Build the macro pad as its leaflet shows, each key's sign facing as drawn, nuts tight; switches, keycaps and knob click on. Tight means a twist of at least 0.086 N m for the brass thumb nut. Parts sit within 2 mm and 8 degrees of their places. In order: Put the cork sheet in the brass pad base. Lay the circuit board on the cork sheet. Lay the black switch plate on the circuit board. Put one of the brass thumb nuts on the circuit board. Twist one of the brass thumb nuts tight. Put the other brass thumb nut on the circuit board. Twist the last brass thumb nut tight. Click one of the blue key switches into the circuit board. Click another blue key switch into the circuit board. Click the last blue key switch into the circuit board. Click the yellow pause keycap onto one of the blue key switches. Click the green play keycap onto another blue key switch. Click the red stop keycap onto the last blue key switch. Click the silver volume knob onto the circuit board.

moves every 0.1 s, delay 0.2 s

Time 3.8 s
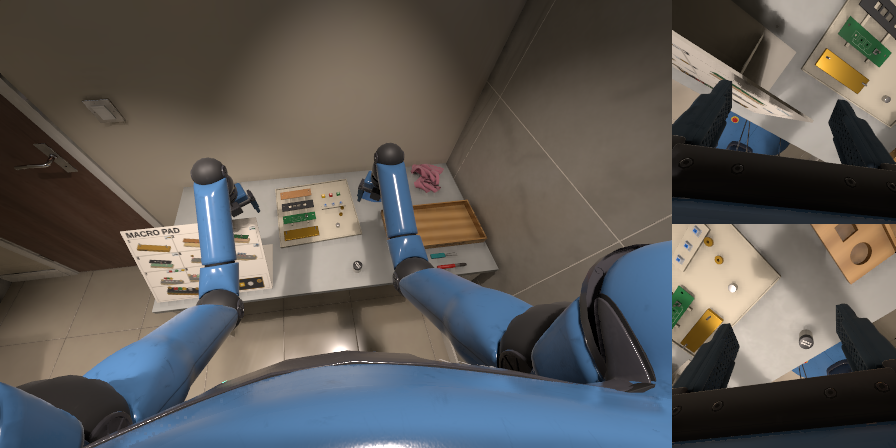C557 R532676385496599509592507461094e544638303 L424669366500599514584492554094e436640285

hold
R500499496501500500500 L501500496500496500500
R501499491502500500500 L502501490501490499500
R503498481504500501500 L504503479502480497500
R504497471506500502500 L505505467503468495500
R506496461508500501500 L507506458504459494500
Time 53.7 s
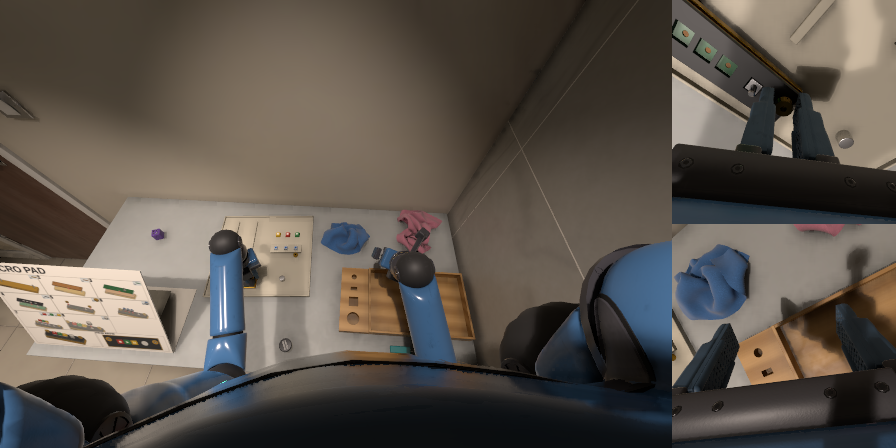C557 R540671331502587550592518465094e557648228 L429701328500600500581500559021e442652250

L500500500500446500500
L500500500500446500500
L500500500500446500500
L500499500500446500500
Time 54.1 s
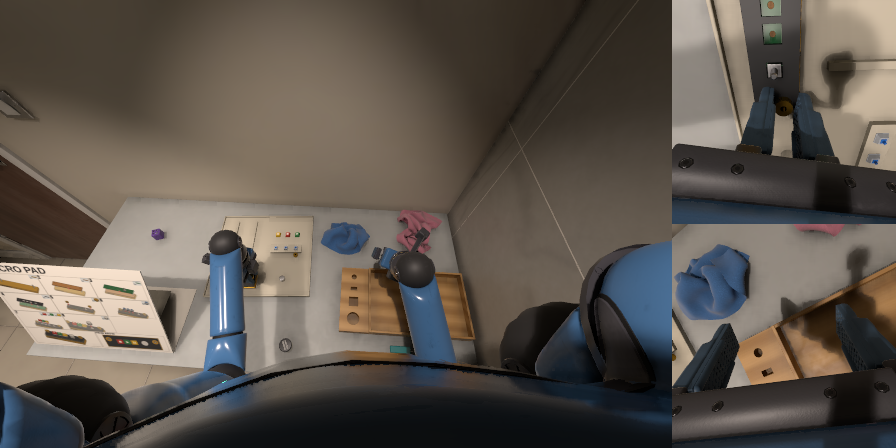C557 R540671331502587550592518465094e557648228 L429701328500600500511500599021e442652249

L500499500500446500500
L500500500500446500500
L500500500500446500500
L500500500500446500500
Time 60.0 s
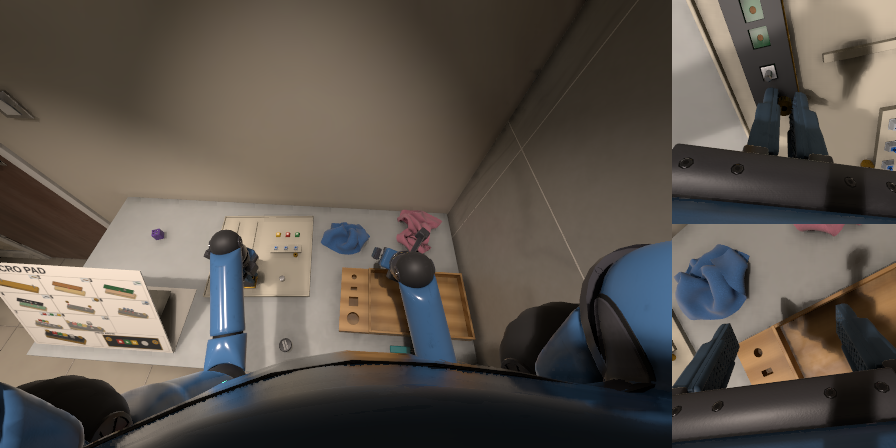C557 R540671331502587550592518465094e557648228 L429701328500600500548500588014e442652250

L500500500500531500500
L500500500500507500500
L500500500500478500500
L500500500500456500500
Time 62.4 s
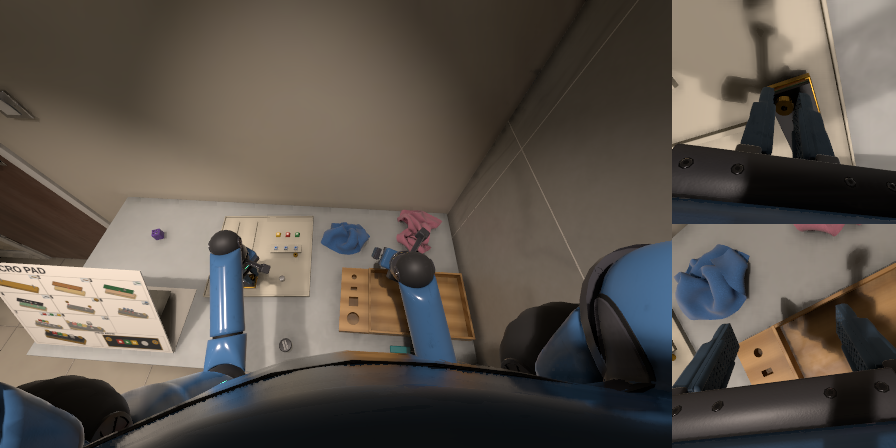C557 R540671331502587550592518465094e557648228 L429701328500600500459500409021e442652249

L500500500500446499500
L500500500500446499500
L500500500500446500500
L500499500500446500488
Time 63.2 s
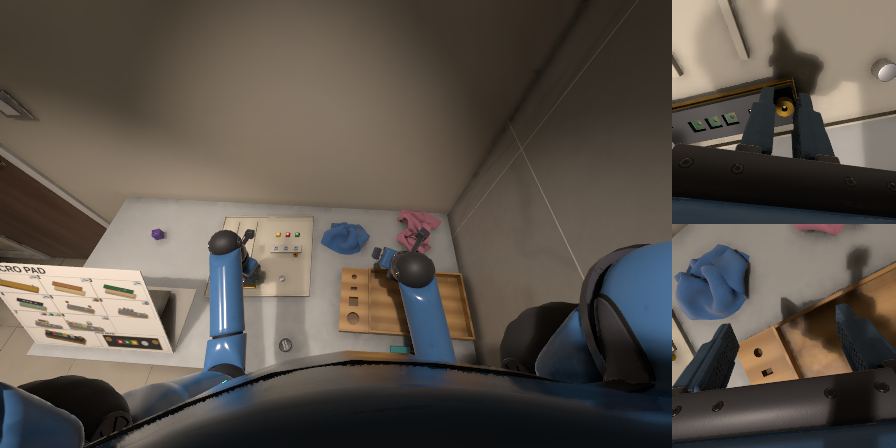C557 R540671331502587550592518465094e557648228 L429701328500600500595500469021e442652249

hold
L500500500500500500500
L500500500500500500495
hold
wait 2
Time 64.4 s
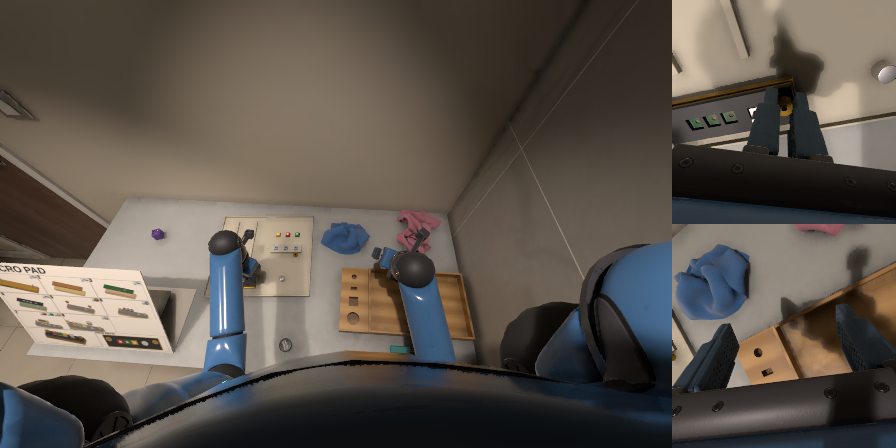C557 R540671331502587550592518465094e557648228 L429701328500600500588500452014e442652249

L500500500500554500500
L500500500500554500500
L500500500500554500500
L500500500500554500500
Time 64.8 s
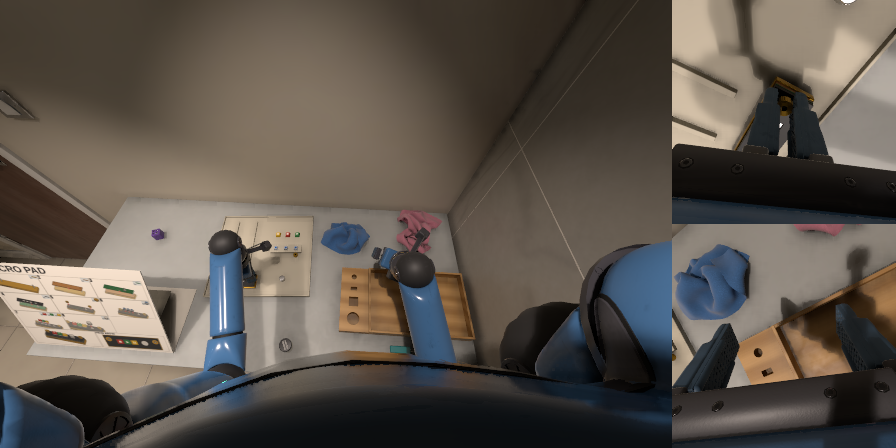C557 R540671331502587550592518465094e557648228 L429701328500600500513500401014e442652250

L500500500500554500500
L500500500501554500500
L500500500501554500500
L500500500500554500500
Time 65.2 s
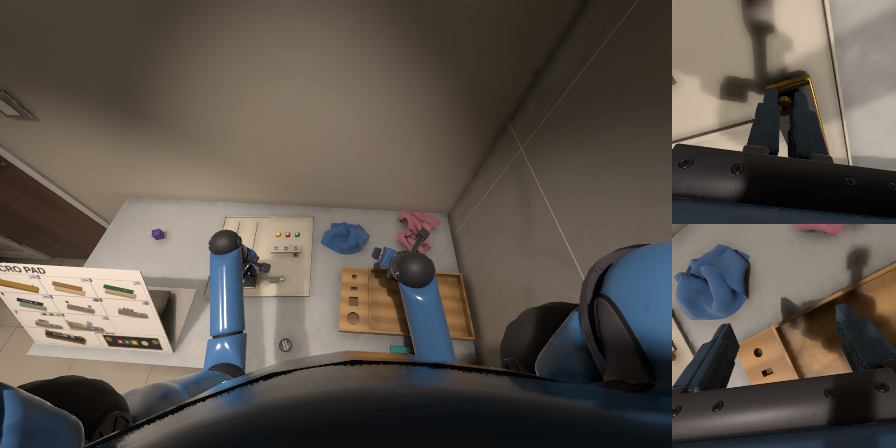C557 R540671331502587550592518465094e557648228 L429701328500600500435500424014e442652249

L500500500500554500500
L500500500500554500500
L500500500500554500500
L500500500500554500500
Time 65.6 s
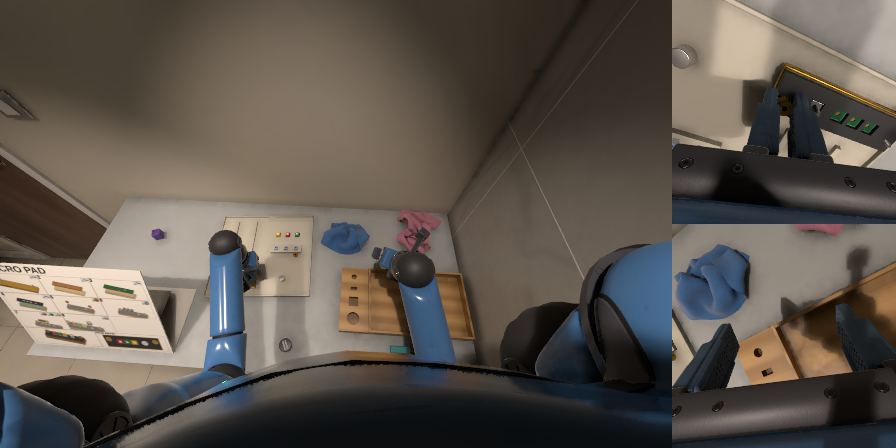C557 R540671331502587550592518465094e557648228 L429701328500600500401500487014e442652249

L500500500500554500500
L500500500500554500500
L500500500501554500500
L500500500501554500500
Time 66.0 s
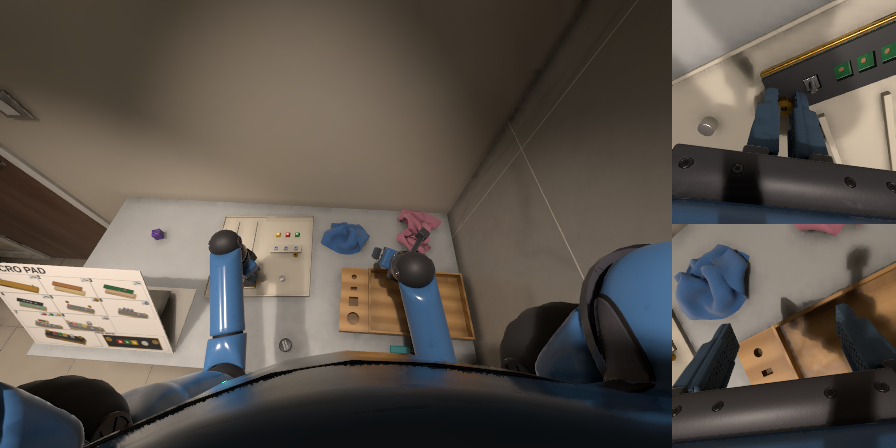C557 R540671331502587550592518465094e557648228 L429701328500600500431501572014e442652250

L500500500500554500500
L500500500500555500500
L500500500501554500500
L500500500501554500500
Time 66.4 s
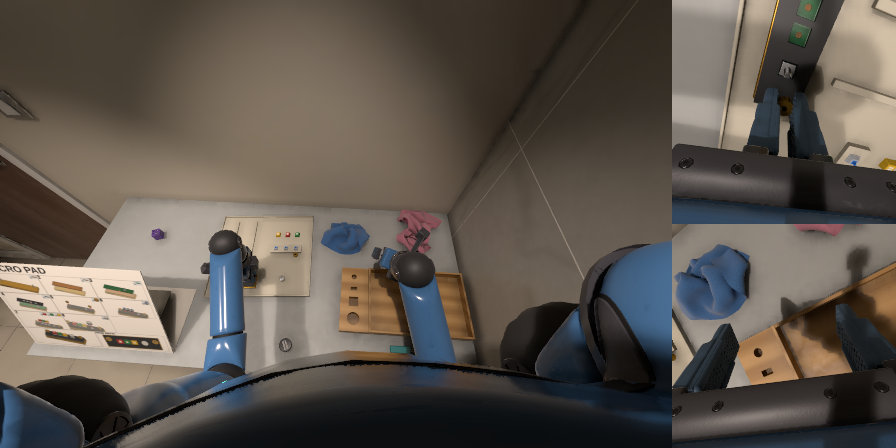C557 R540671331502587550592518465094e557648229 L429701328501600500508500600014e442652250

L500500500500554500510
L500500500500554500507
L500500500501550500500
L500500500501531500500
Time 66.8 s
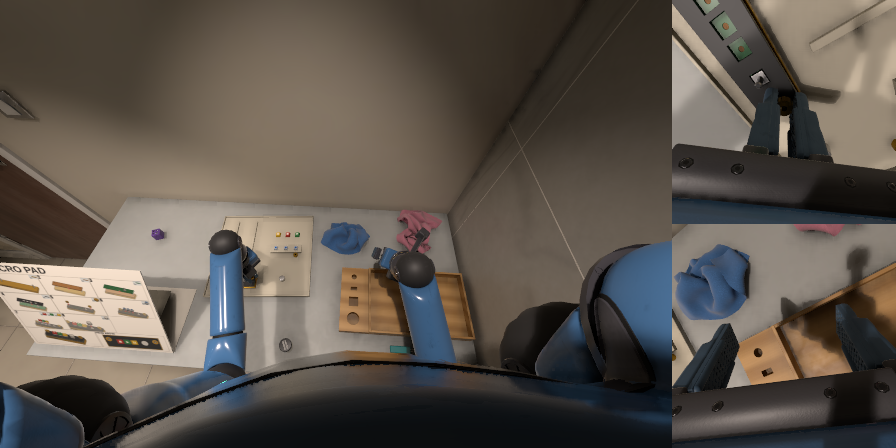C557 R540671331502587550592518465094e557648229 L429701328500600500572500569014e442652250

L500500500500507500500
L500500500500478500500
L500500500500456500500
L500499500500447500500
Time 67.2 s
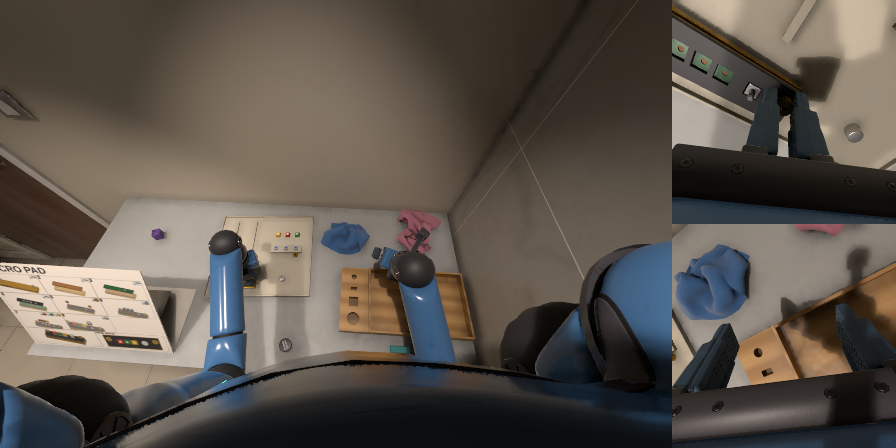C557 R540671331502587550592518465094e557648228 L429701328500600500590500544021e442652250

L500499500500446500500
L500500500500446500500
L500500500500446500500
L500500500500446500500
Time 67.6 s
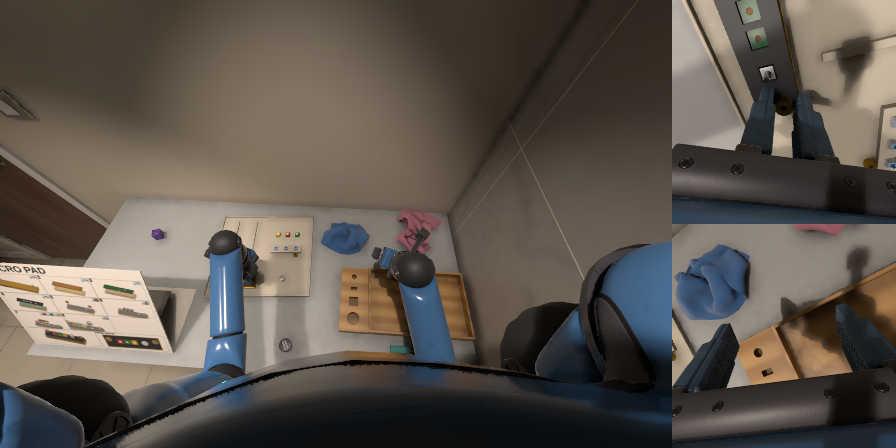C557 R540671331502587550592518465094e557648228 L429701328500600500531500595021e442652249

L500500500500446500500
L500500500500446500500
L500500500500446500500
L500500500500446500500
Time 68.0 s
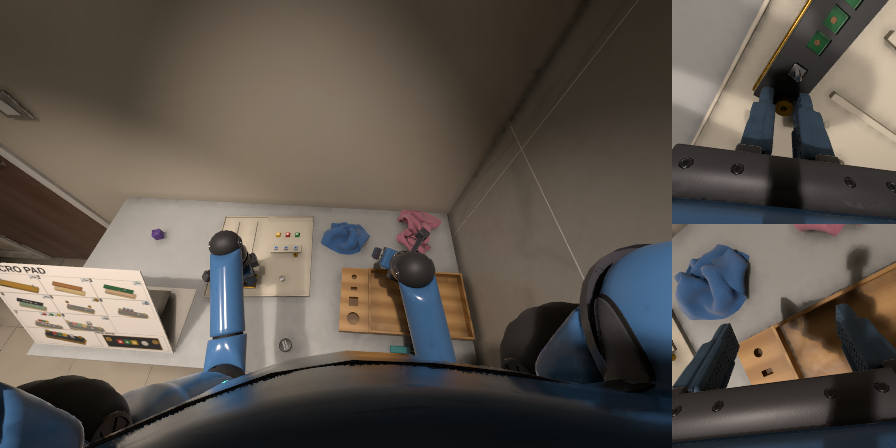C557 R540671331502587550592518465094e557648228 L429701328500600500442500581021e442652249

L500500500500446499500
L500499500500446499500
L500499500499446500500
L500500500499446500500
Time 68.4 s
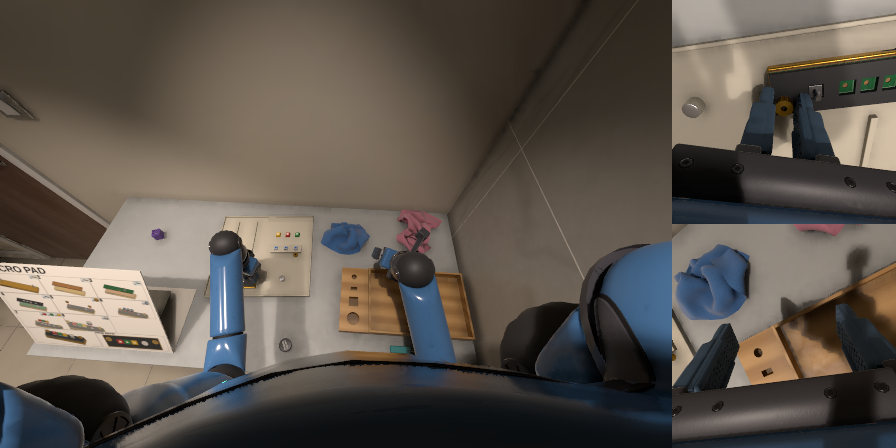C557 R540671331502587550592518465094e557648228 L429701328500600500401500511021e442652249

L500500500500446500500
L500500500500446500500
L500500500500446500500
L500499500500446500500
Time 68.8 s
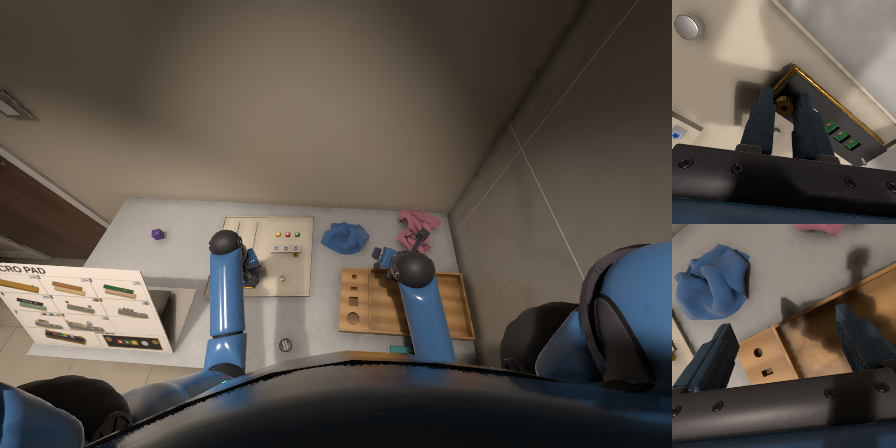C557 R540671331502587550592518465094e557648228 L429701328500600500419500441021e442652250

L500499500500446500500
L500500500500446500500
L500500500500446500500
L500500499500446500500
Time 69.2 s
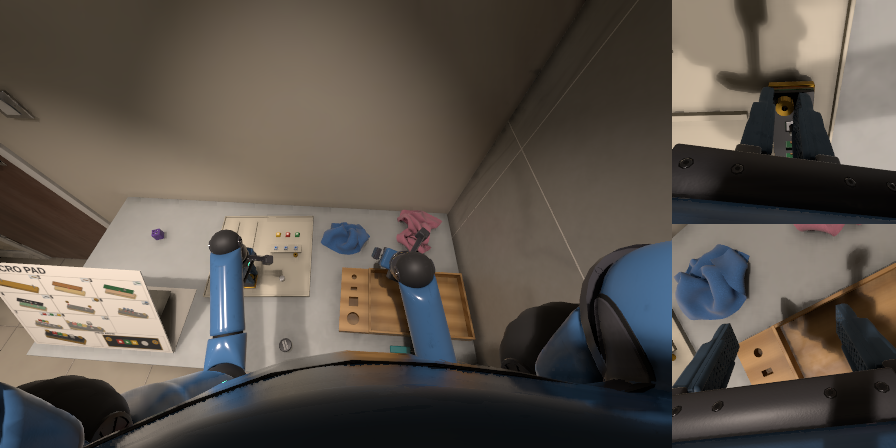C557 R540671331502587550592518465094e557648228 L429701328500600500489500401021e442652250

L500500499500446500500
L500500500500446500500
L500499500500446500487
L500499500500446500500
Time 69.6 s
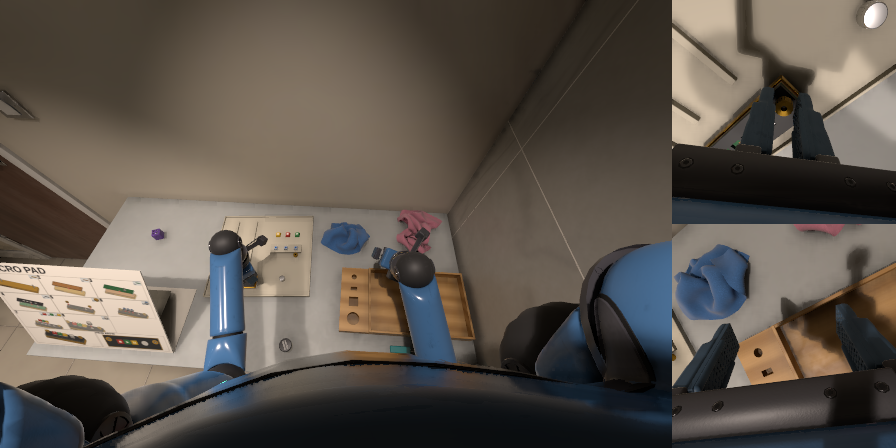C557 R540671331502587550592518465094e557648228 L429702328500600500567500425021e442652250

L500500500500450500500
L500500500500469500500
hold
hold
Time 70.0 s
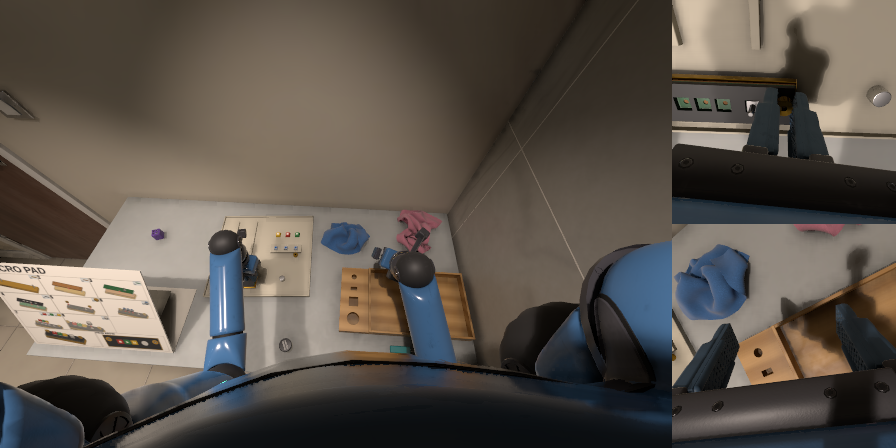C557 R540671331502587550592518465094e557648228 L429701328501600500600499492014e442652250

L500500500500500500500
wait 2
L500500500500523500500
L500500500500547500500
L500500500500553500500
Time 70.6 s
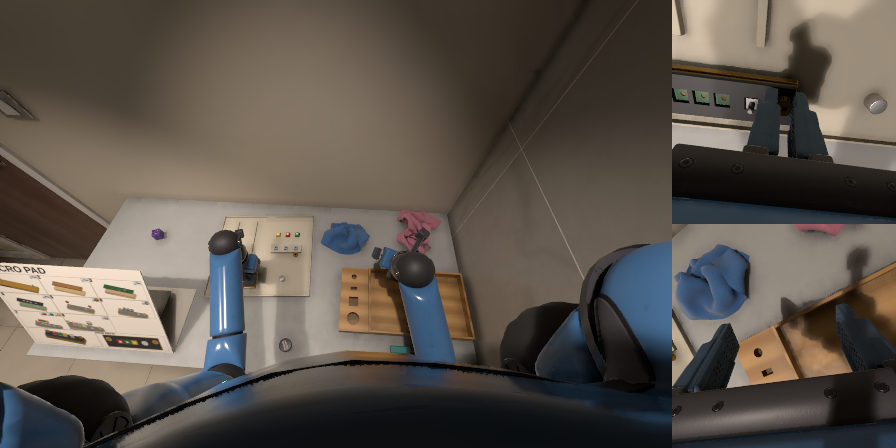C557 R540671331502587550592518465094e557648228 L429701328500600500598500481014e442652250

L500500500500554500500
L500500500501554500500
L500500500501554500500
L500500500500554500500
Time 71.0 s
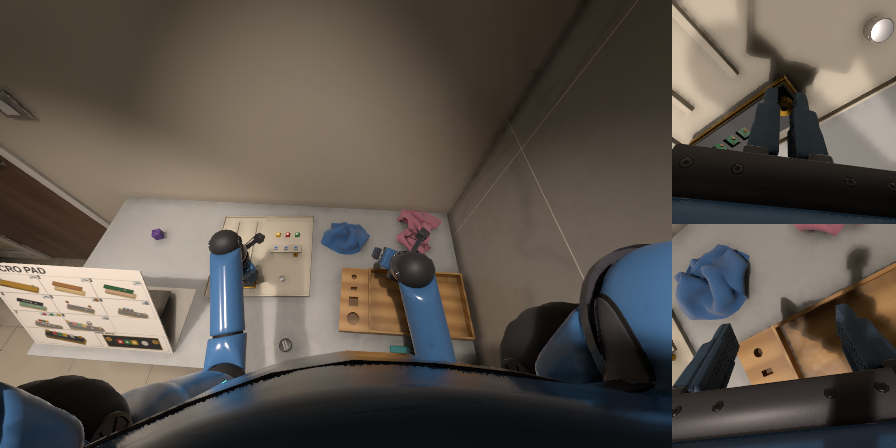C557 R540671331502587550592518465094e557648228 L429701328500600500561500420014e442652250

L500500500500554500500
L500500500500554500500
L500500500500554500500
L500500500500554500500
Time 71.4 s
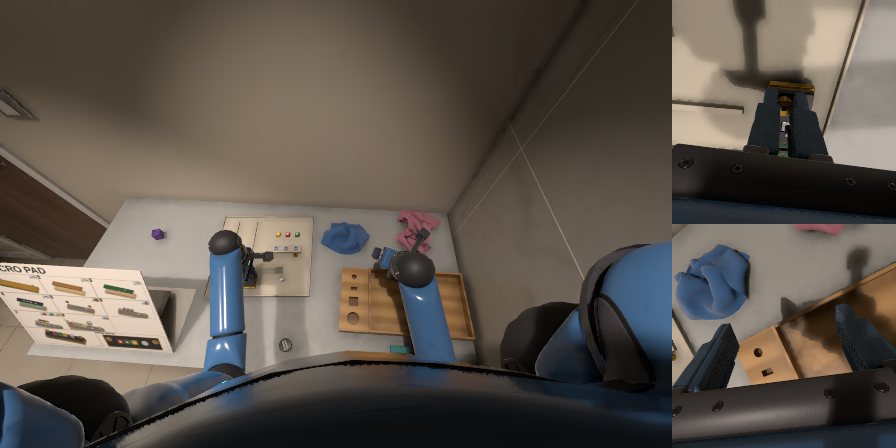C557 R540671331502587550592518465094e557648228 L429701328500600500471500404014e442652250

L500500500501554500500
L500500500501554500500
L500500500500554500500
L500500500500554500500
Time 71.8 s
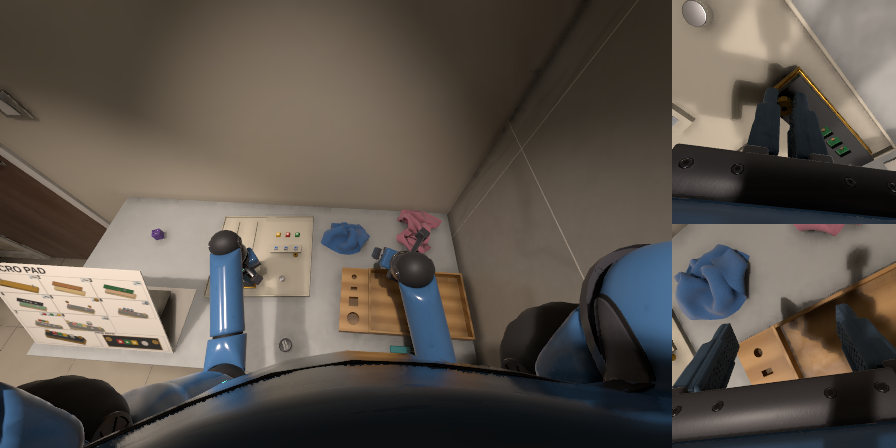C557 R540671331502587550592518465094e557648228 L429701328500600500410500457014e442652249

L500500500500554500500
L500500500500554500500
L500500500500555500500
L500500500501554500500
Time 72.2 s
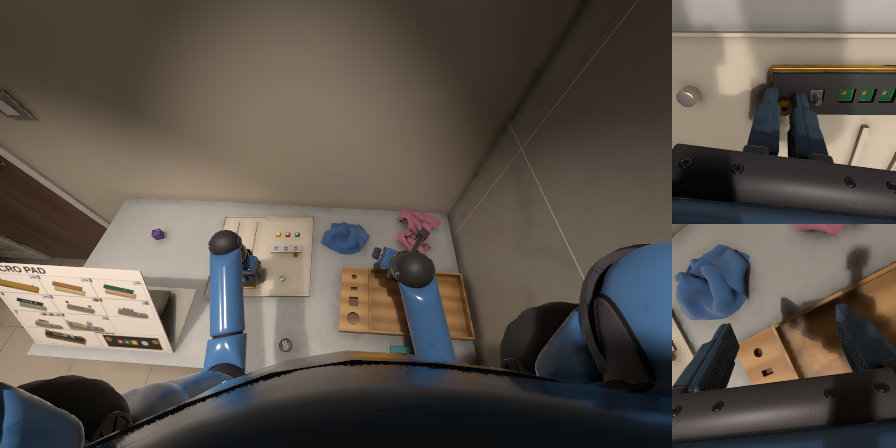C557 R540671331502587550592518465094e557648228 L429701328500600500404500528014e442652250

L500500500501554500500
L500500500500554500500
L500500500500554500500
L500500500500554500500
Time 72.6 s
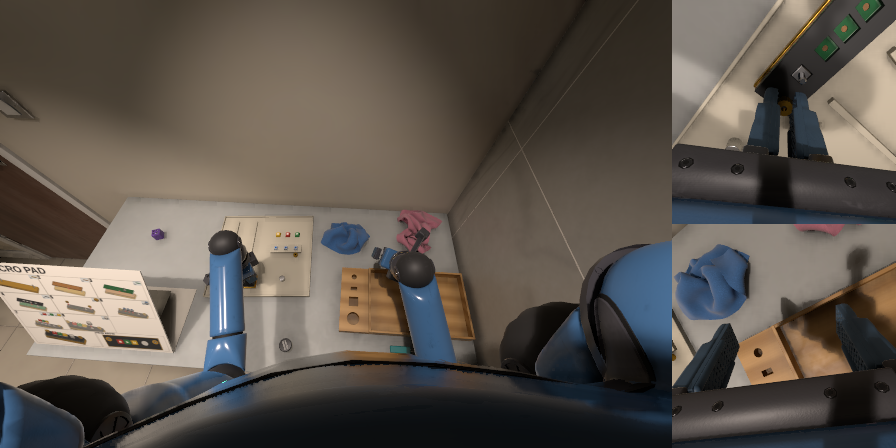C557 R540671331502587550592518465094e557648228 L429701328500600500466500594014e442652250

L500500500500554500500
L500500500501554500500
L500500500501554500510
L500500500500554500507
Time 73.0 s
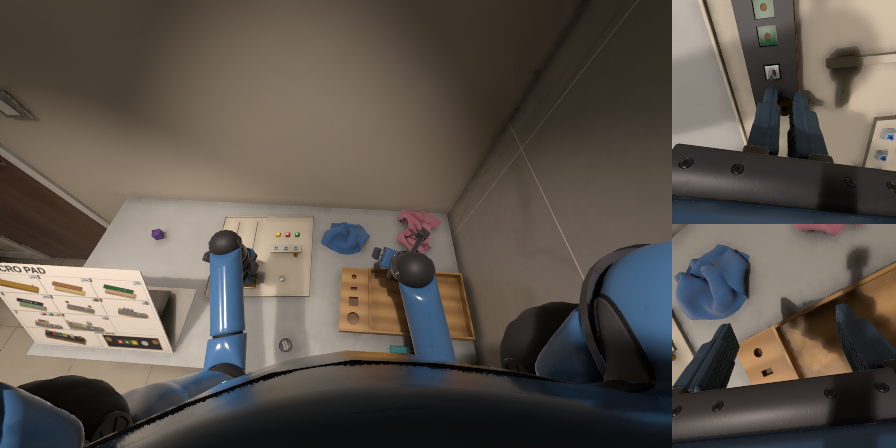C557 R540671331502587550592518465094e557648228 L429701328500600500538500592014e442652250

L500500500500551500500
L500500500501531500500
L500500500501506500500
L500500500500478500500
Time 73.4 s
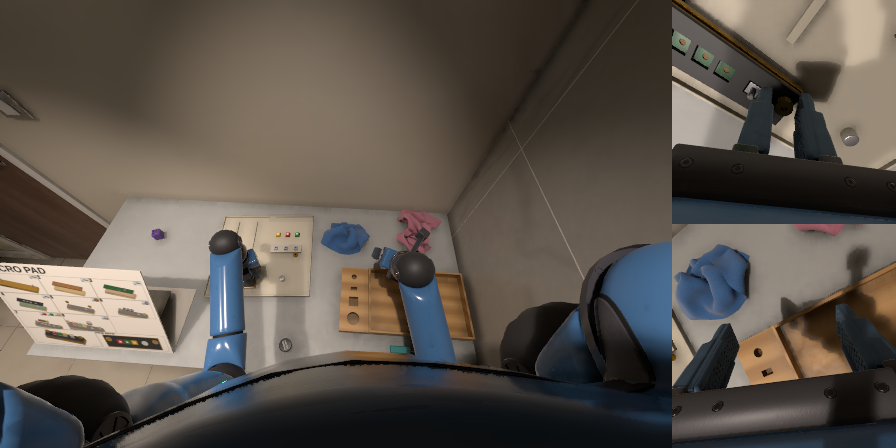C557 R540671331502587550592518465094e557648228 L429702328500600500592500538021e442652249

L500500500500456500500
L500500500500448500500
L500500500500446500500
L500499500500446500500
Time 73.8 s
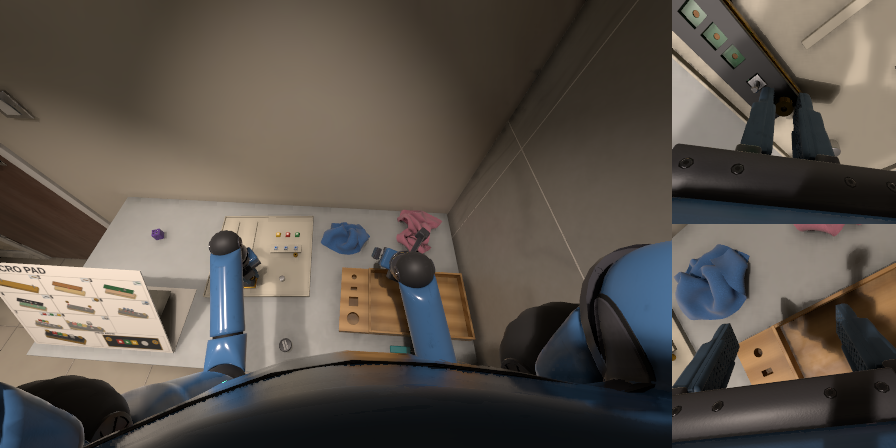C557 R540671331502587550592518465094e557648228 L429702328500600500567500574021e442652249

L500499500500446500500
L500500500500446500500
L500500500500446499500
L500500500500446499500
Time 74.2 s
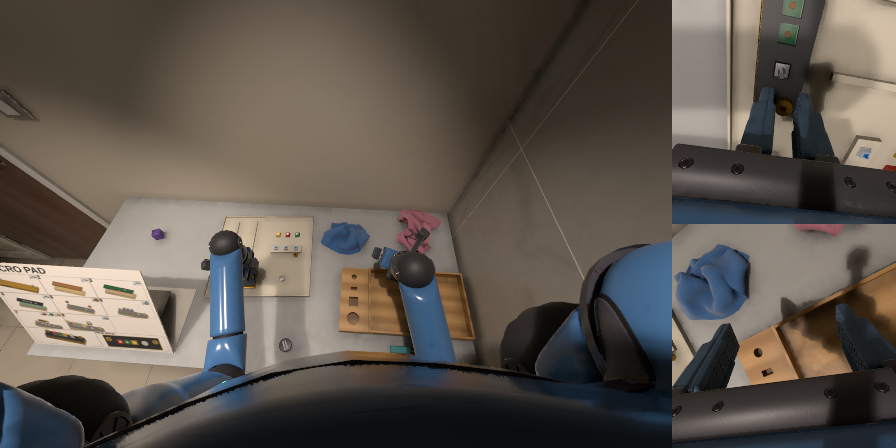C557 R540671331502587550592518465094e557648228 L429702328500600500490500599021e442652249

L500500500499446500500
L500500500499446500500
L500499500500446500500
L500499499500446500500
